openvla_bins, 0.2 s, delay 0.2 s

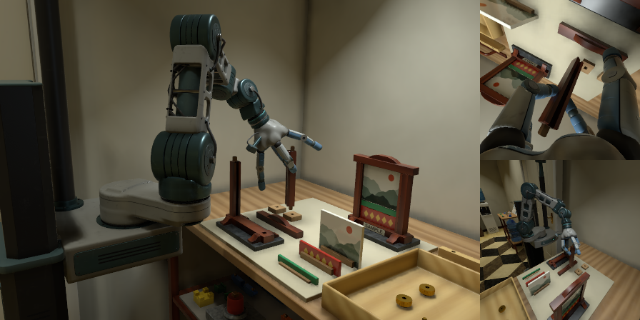R 150 19 1186, 56 78 28, -16 -23 96, 17, tips 0 -17 156, 104 0 153, 0 19 157, -101 0 154. Camera 482, 1 -97 -22

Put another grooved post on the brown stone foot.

120 131 110 128 166 137 4 128 128 128 127 128 128 128 128 128 128 128 128
